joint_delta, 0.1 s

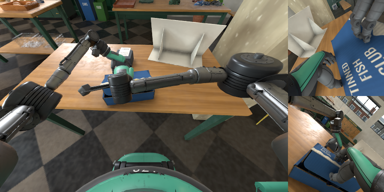R joints 88 15 -93 116 22 -92 92, 460 99 929, 34 5 -94, 93 15 34, 46, tips 14 15 124, 21 75 125, 4 77 125, -12 79 122, -28 74 110. L joints 67 24 -42 58 82 -85 -53, 602 134 864, -13 -3 -99, -25 97 1, 65, tips 14 -7 124, 21 -87 125, 4 -87 125, -12 -87 122, -28 -89 109. Torso joints 224. Base. Head 0 46. Camera 142 0 1264, 58 0 -81, 0 -100 0

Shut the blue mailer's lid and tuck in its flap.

R500500507481509514489484t501508499i500499500m500499500r500500500l500500500 L500500500499500500500501t503500500i499499500m500500500r500500500l500500500 B500500500
